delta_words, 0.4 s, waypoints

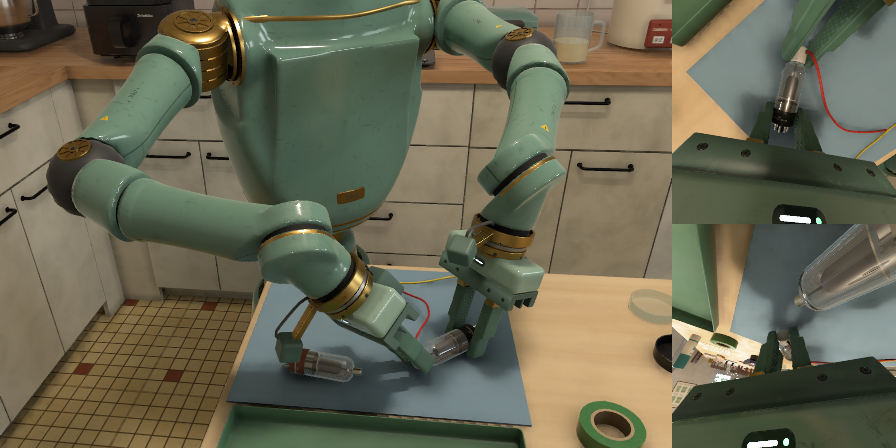R 81 462 508, 62 78 6, -51 34 79, 17. L 147 469 547, -23 96 -15, -54 0 84, 29. Camera 484, -1 49 87, 100 2 0

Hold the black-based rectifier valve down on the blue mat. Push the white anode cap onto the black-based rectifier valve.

R left 1 down 1 tipaway 0 close 9 L right 1 up 1 tipaway 0 close 28
